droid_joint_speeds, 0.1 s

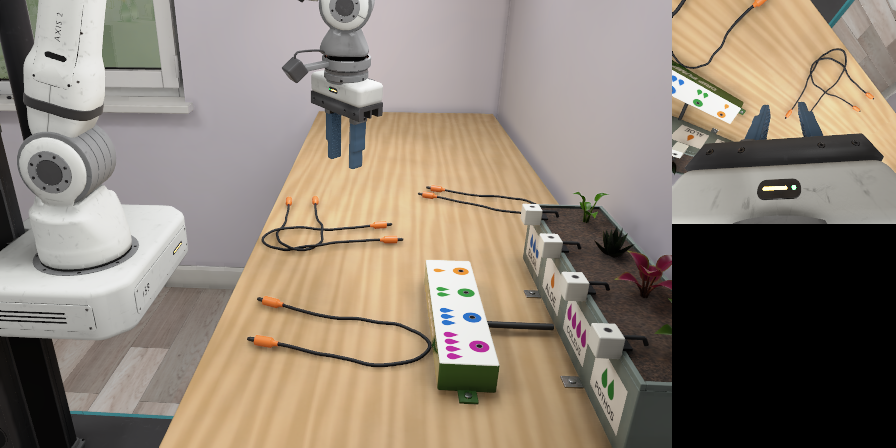R joints -1 9 112 6 60 -47, 492 26 201, -2 10 -100, -69 71 8, 40. Torso joints 382. Base. Camera 544 -823 464, -7 91 -41, 100 8 0

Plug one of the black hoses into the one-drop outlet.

[-0.42, 0.39, -0.34, 0.13, -0.03, -0.61, 0.64, 0.000, 0.000, 0.000, 0.00]
